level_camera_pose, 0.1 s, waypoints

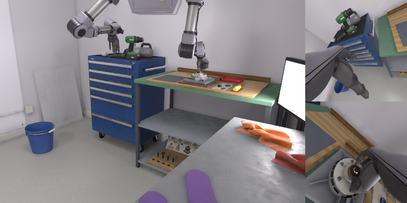R 368 309 1824, 0 100 0, 51 0 86, 20, tips 15 22 109, 23 69 109, 5 45 63, -12 42 56, -27 39 52. L -273 166 1852, 0 100 0, -3 0 -100, 96, tips 15 12 123, 26 -105 124, 5 -106 125, -16 -106 122, -40 -102 103. Base. Camera 1243, 0 29 96, 100 -1 0
R592577706500600500551500586020t500500500i500500500m500500500r500500500l500500500 L432541713500600500497500400096t500500500i500500500m500500500r500500500l500500500 B500500500

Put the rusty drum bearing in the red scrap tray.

R592576706500600500551500586005t502515495i499486494
